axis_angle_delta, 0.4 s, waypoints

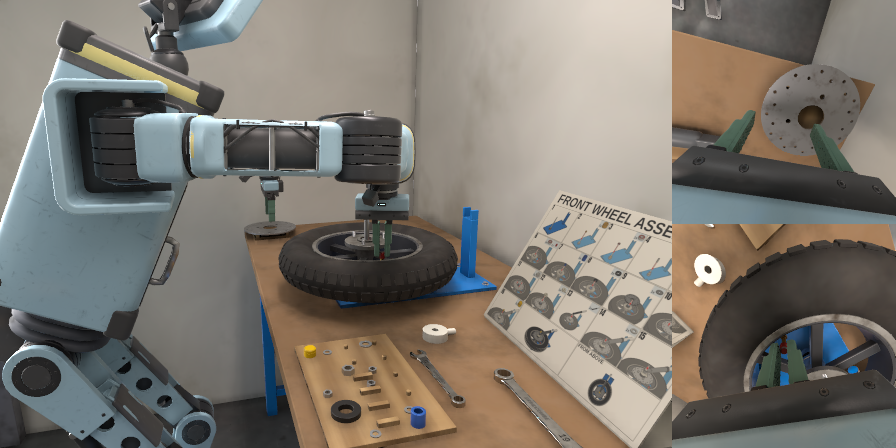R 513 -46 134, 0 1 -100, -91 41 0, 11. L 353 595 86, -1 6 -100, 1 100 6, 78. Base. Camera 158 -994 449, 25 94 -25, 97 -26 -2

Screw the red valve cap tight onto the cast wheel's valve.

right position: 0.0 0.0 -0.2; rotation: 0.01 0.02 -1.00 22.5; gripper: 0.0
left position: 0.0 0.0 0.0
base: 0.0 0.0 0.0
